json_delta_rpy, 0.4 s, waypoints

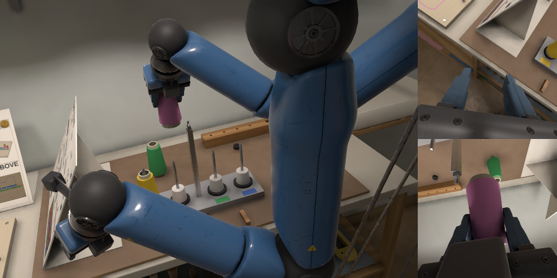R 565 173 336, 60 -15 -79, 25 97 0, 49. L 356 472 212, 61 12 -79, 19 -98 0, 52. Base. Camera -207 502 694, 75 -42 -51, -54 -84 -10

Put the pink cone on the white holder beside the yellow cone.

{"right": {"position": {"x": -12.0, "y": 18.9, "z": -153.6}, "rotation": {"roll": -0.1, "pitch": -0.1, "yaw": -1.0}, "grip": 0.42}, "left": {"position": {"x": 0.1, "y": -0.4, "z": 0.2}}, "base": {"forward": -0.1, "left": 0.2, "turn_left": 0.0}}
